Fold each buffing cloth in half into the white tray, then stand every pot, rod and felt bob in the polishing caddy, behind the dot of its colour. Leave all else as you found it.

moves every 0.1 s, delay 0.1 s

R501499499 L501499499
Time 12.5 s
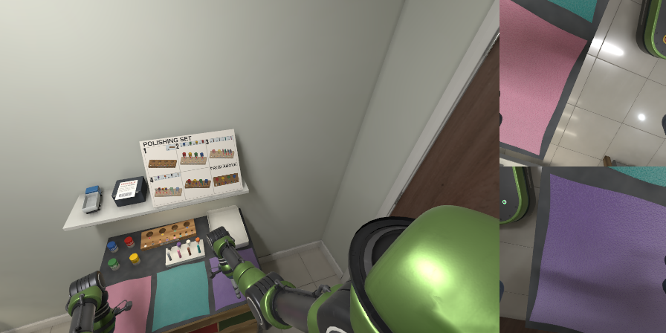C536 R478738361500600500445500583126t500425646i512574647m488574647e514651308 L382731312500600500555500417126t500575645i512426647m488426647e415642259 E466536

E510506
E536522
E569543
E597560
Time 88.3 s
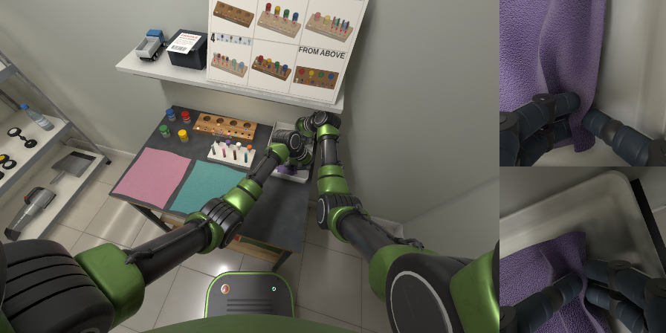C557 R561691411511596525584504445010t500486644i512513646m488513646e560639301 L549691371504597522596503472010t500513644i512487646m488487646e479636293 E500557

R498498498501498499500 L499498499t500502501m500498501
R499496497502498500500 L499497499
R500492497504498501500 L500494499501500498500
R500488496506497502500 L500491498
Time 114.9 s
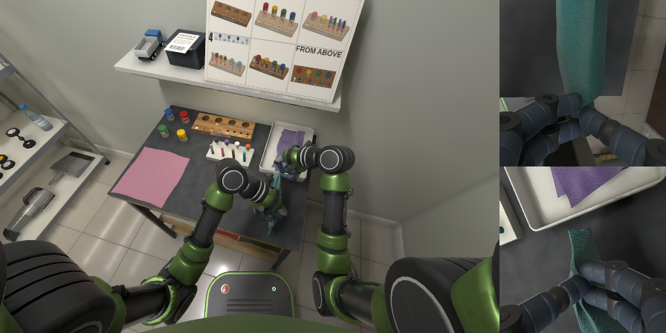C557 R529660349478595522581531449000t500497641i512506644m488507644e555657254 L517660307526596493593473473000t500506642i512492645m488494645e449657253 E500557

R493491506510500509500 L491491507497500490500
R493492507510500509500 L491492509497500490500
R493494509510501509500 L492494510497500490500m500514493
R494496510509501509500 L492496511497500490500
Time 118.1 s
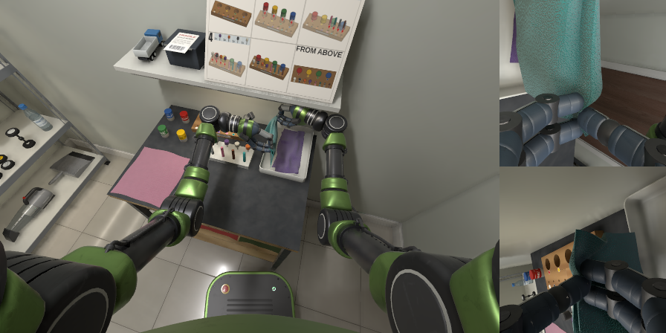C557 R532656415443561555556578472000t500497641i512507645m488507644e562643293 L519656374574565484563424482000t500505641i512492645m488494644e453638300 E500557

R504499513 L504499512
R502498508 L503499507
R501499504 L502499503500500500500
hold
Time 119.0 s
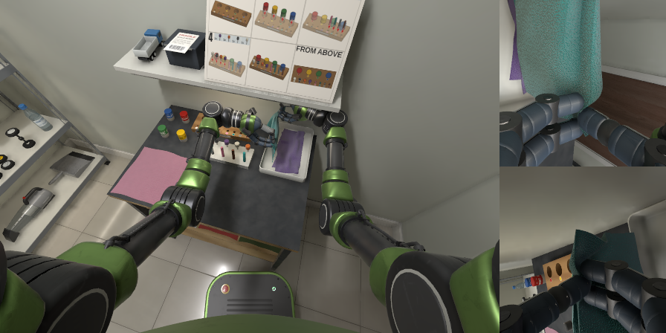C557 R533656419443561555556578472000t500497641i512507645m488507644e562641297 L520656378574565484563424482000t500505641i512492645m488494644e454635304 E500557

R502500499494503505500 L501501498501500501500
R503501499491504507500 L502501498501500502500
R504501499489505509500 L503502498501500503500
R505502498488506509500 L503502498
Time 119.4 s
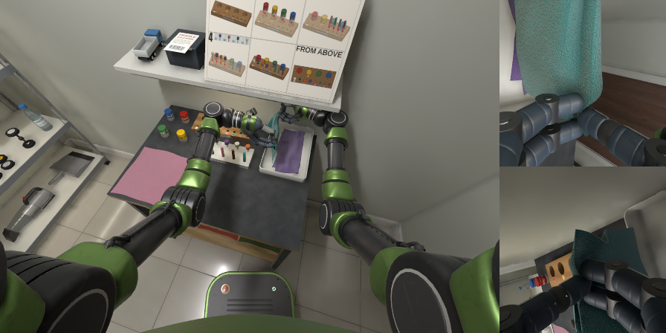C557 R534656418441562552549579462000t500497641i512507645m488507644e563641297 L521656378573567485564426481000t500505641i512492645m488494644e454635304 E500557

R505502498487507509500 L503502498501500502500
R504502498487507509500 L503501497501500502500
R504502498488507509500 L503501497501500503500
R504501498489506509500t500515492 L503501498
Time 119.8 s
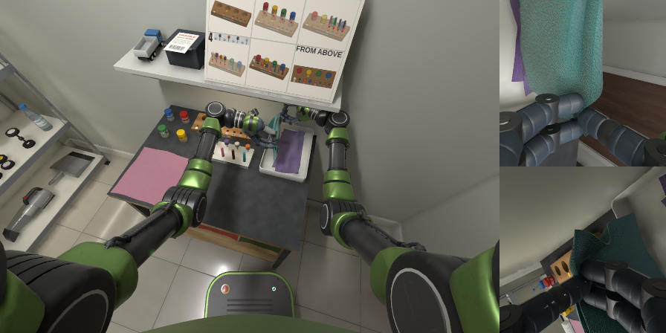C557 R536658418438562547537576447000t500497641i512507645m488507644e563641297 L522657378571569485566428481000t500505641i512492645m488494644e455636304 E500557

R504501499491505507500 L502501498501500502500
R502500499493504505500
Rm500485493 L501500498
R500499499i500484492 L500500498
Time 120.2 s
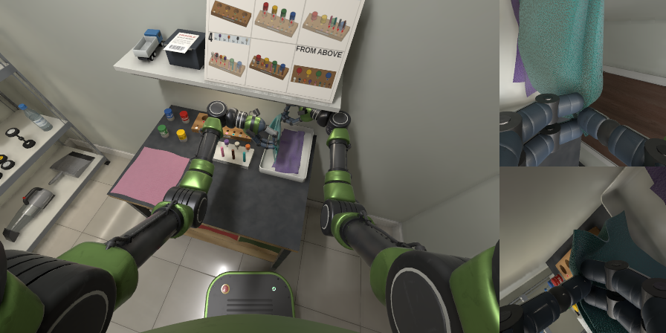C557 R537658418435562544529573438000t500498641i512507645m488507644e563641296 L523658377570570486567429480000t500505641i512492645m488494644e455636304 E500557

hold
hold
hold
hold
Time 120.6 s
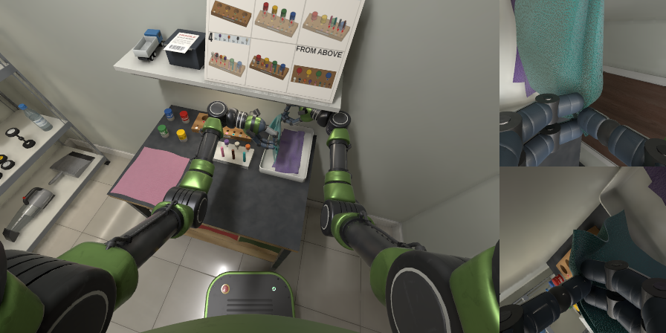C557 R537658418435562544528573438000t500498641i512507645m488507645e564641296 L523658377570570486567429480000t500505641i512492645m488494644e456636304 E500557

hold
R499499500501500499500 L499499499
R500499500502499498500 L498500500
R500500501504499496500 L497501502500500501500
R501501501507498494500 L495502503
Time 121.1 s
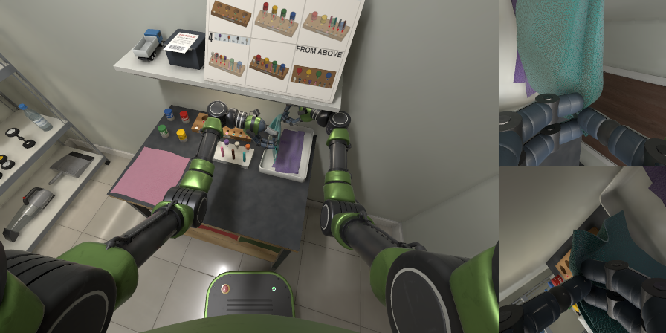C557 R537658418436563545530574440000t500498641i512507645m488507645e564641297 L522658378570570486568429480000t500505641i512492645m488494644e455635304 E500557

R502503502509498492500 L495503505
R503505502510497490500 L494505505500500502500
R504506502510497489500 L495506505501500502500
R504507501510497489500 L495507504501500503500
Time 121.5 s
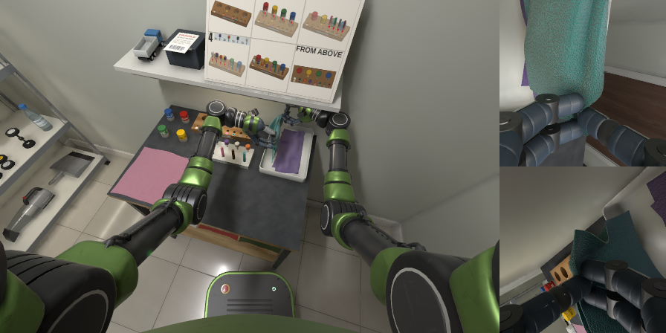C557 R539660419441564550540576449000t500498641i512507645m488507645e564641296 L521660380568572486569430480000t500505641i512492645m488494644e455634306 E500557

R504507500508497489500 L497507503501500503500
R504508499507497490500 L498508503501500503500
R504508499505498491500 L499508501501500503500
R504509498503498491500 L499509500501500504500
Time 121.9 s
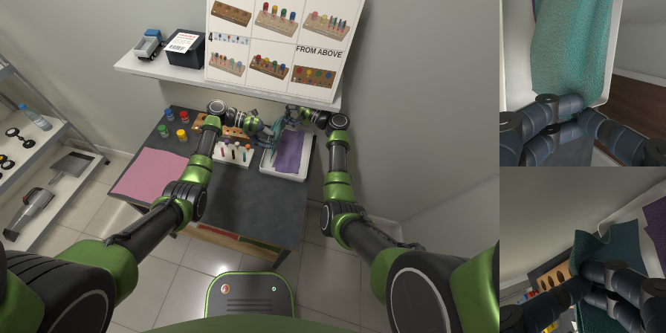C557 R540663419447566553549575456000t500498641i512506645m488507645e564641296 L520663381566574486571433480000t500505641i512492645m488494644e455633307 E500557

R504509498501498492500 L501509498502500504500
R504510497500498492500t500515491 L503511497503500505500
R505511497499498492500 L505512495503499505500
R505512496499499492500 L507512494503499506500
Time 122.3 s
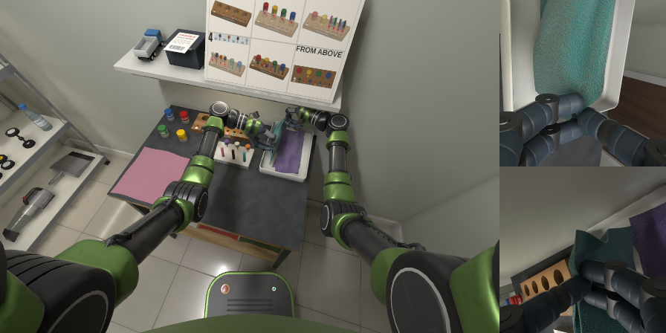C557 R542667419452570553557571459000t500498641i512506645m488507645e564641296 L521666381562577488574437478000t500505641i512492645m488494644e456633307 E500557

R505513495499499492500 L509512493503499506500
R505513495499499492500 L510513493504499507500
R506513495499499492500 L510513493504499507500
R506513495498499492500 L510513493504499507500
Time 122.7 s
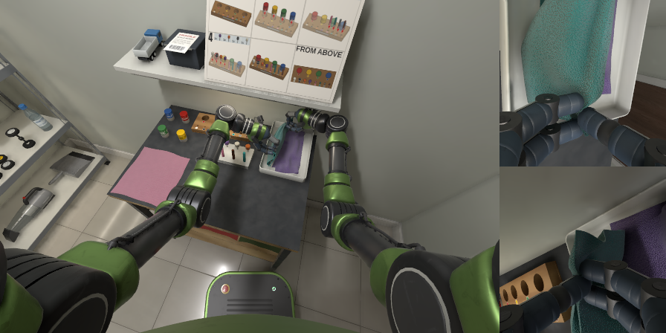C557 R544672417459575551565564459000t500498641i512506645m488507645e564642296 L524672379555583493580445477000t500505641i512492645m488494644e459635303 E500557

R506512495498499493500 L511512492503499507500
R506511495498499493500 L511511492503500508500
R507511495497499493500 L512511492503500509500
R507511495496499493500 L513511492503500509500
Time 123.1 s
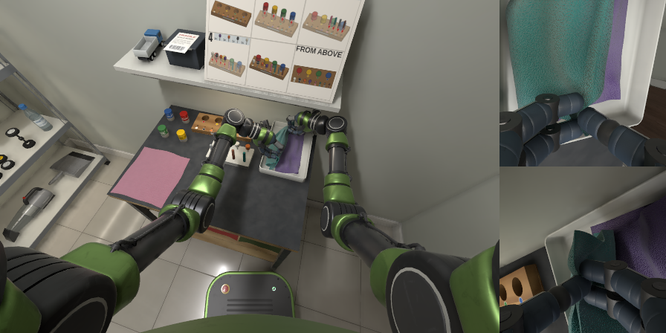C557 R547677416465580549571557458000t500498641i512506645m488507645e564642295 L528676377547588496585453475000t500505642i512492645m488494644e461637301 E500557

R507511495496500493500 L514511492503499509500
R507511495496500493500 L514511491504500509500
R507510495496500492500 L514510492504500509500
R507509495495500492500 L514510492504500509500
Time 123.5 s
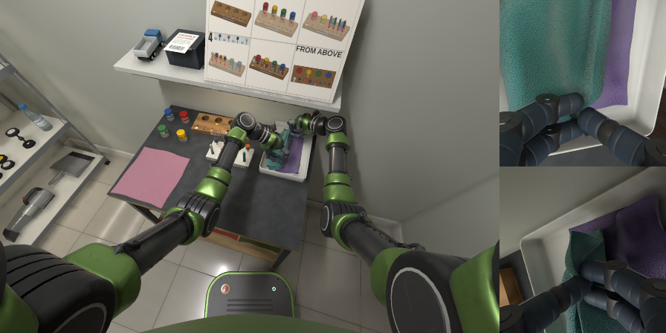C557 R549681414472585544575548455000t500498641i512506645m488507645e564641296 L533681375538593500589464474000t500505642i512492645m488494644e465637299 E500557

R507509496495500492500 L514510492503499509500
R507509496495500492500 L513509492503499509500
R507509496495500492500 L513509492504500510500
R507509496495500491500 L513509493504500510500
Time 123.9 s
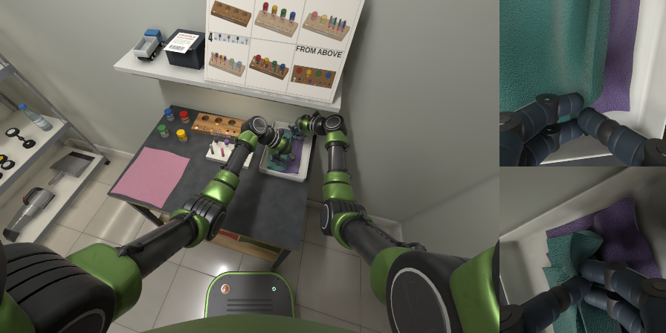C557 R552685413480590539579538453000t500498641i512506645m488507645e563641297 L537684373527596503593475473000t500505642i512492645m488494644e469637297 E500557

R507508496495500491500 L513509493504500510500
R506508496495500490500 L513508493504500510500
R506507496495501490500 L512507494504500510500
R506506496495501491500 L512506494504500509500
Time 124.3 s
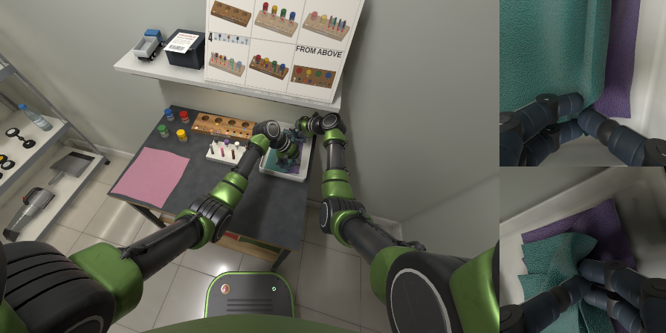C557 R555687412489593534583528451000t500497641i512506645m488507645e563640298 L541687371517598507595486472000t500505642i512492645m488494644e472637296 E500557

R507505496495501492500 L510504494503500508500
R507503497496500492500 L509503495503500507500
R505502498497500493500 L507502496502500505500
R504501498497500494500 L506501496501500504500
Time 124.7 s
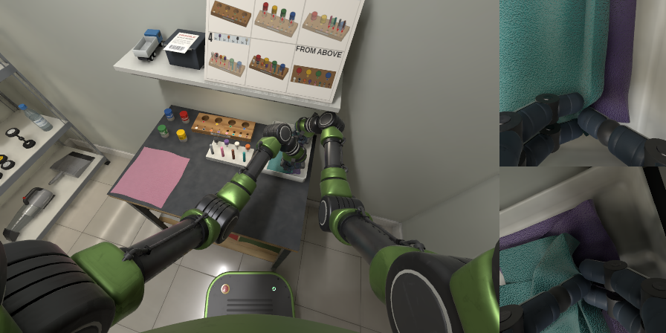C557 R558690411499596529585516449000t500497641i512506644m488507645e562639300 L545689370506599511596497472000t500505642i512492645m488494644e477635296 E500557

L503501497
L502500497501500502500
hold
R500499499500500499500
